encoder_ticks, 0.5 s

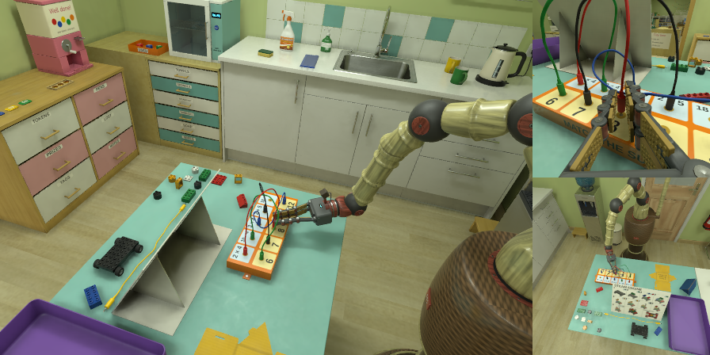R joints 31 42 62 61 116 73 10, 697 -125 79, 85 49 -18, 51 -86 5, 12. Torso joints 260. Base. Camera 486 689 887, 25 -76 -60, -93 -36 6
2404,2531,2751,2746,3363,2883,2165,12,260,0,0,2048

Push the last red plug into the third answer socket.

2403,2543,2750,2739,3365,2882,2163,0,260,0,0,2048
